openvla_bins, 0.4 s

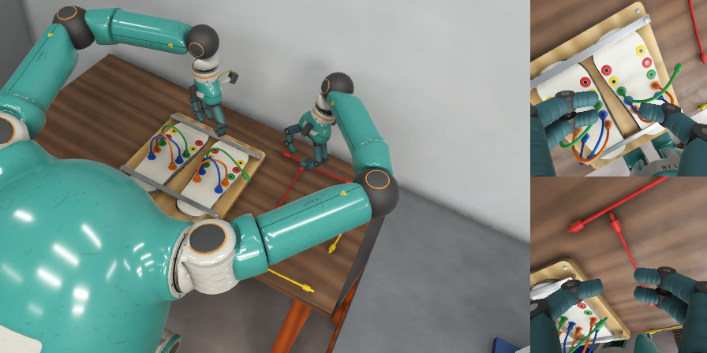R 86 -48 1223, -34 66 67, 65 68 -34, 32, tips 0 -25 129, 12 24 130, -12 24 131. L -135 -126 1171, 0 70 72, 55 60 -58, 42, tips 0 30 130, 12 -29 131, -12 -29 131. Base. Camera 1752, 15 -63 -76

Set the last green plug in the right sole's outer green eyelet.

204 160 129 149 108 78 65 128 128 128 128 128 128 128 128 128 173 165 104 110 238 150 84 128 128 128 128 128 128 128 128 128 128 128 128
